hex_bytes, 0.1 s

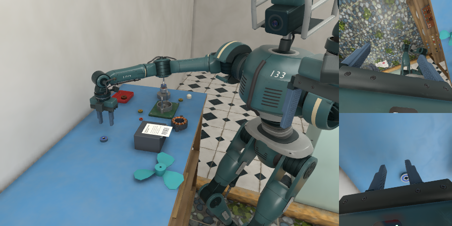R -284 582 938, -1 100 0, 96 1 -28, 44. L 243 220 313, 0 100 0, -52 0 86, 110. Base. Camera 635, 1 49 87, 100 -1 0

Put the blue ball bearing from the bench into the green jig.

6FB83D80F7F47FD7DE99A800800800800800800000800800800
